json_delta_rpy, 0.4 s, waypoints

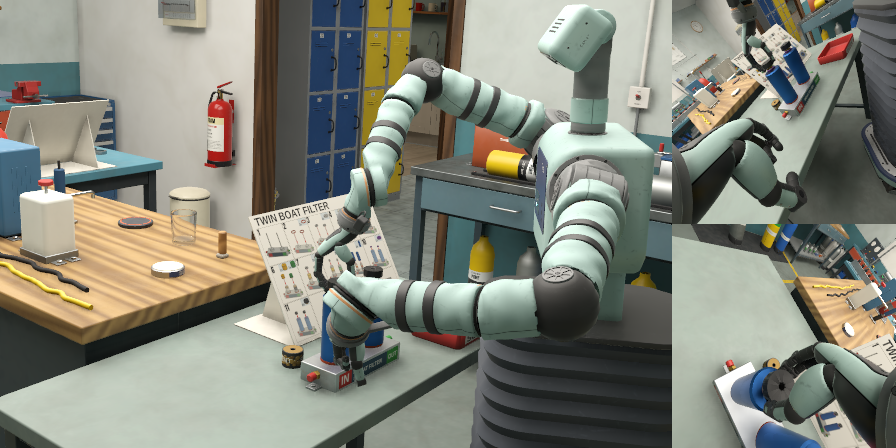R 449 40 198, -26 5 -96, 94 -20 -26, 34, tips 11 16 104, 19 63 105, 3 61 106. L 378 340 148, -16 -10 -98, -50 87 -1, 21, tips 14 -16 90, 14 -63 92, 5 -36 62. Base. Camera 243 1534 722, 14 -96 -26, -99 -15 4

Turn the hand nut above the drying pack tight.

{"right": {"position": {"x": 0.9, "y": 1.4, "z": 1.9}, "rotation": {"roll": 0.0, "pitch": 0.0, "yaw": 41.9}, "grip": 0.56, "thumb": {"thumb_x": 0.9, "thumb_y": -6.2, "thumb_z": 0.1}, "index": {"index_x": -0.1, "index_y": 6.1, "index_z": 0.0}, "middle": {"middle_x": -0.2, "middle_y": 6.9, "middle_z": -0.3}}, "left": {"position": {"x": 0.0, "y": 0.2, "z": -0.1}, "thumb": {"thumb_x": 0.0, "thumb_y": -0.2, "thumb_z": 0.0}, "index": {"index_x": 0.2, "index_y": -0.3, "index_z": -0.1}, "middle": {"middle_x": 0.0, "middle_y": 0.0, "middle_z": 0.1}}, "base": {"forward": 0.0, "left": -0.1, "turn_left": 0.0}}
